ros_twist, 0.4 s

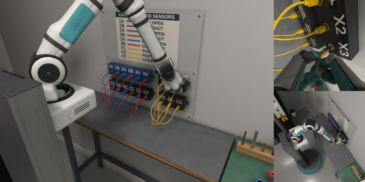R 614 -253 1129, 64 1 -77, 26 -94 20, 14, tips 0 -8 146, -14 4 120, 15 22 108, -7 7 148, 20 7 92. Base. Camera -322 -642 1646, 73 51 -46, 56 -83 -4

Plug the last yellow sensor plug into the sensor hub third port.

twist: {linear: {x: 0.013, y: 0.000, z: 0.000}, angular: {x: 0.00, y: -0.01, z: 0.01}}
gripper: {position: 0.000}
thumb: {thumb_x: 0.000, thumb_y: 0.000, thumb_z: 0.000}
index: {index_x: 0.000, index_y: 0.000, index_z: 0.000}
middle: {middle_x: 0.000, middle_y: 0.000, middle_z: 0.000}
ring: {ring_x: 0.000, ring_y: 0.000, ring_z: 0.000}
little: {little_x: 0.000, little_y: 0.000, little_z: 0.000}
cmd_vel: {linear: {x: 0.000, y: 0.000}, angular: {z: 0.000}}
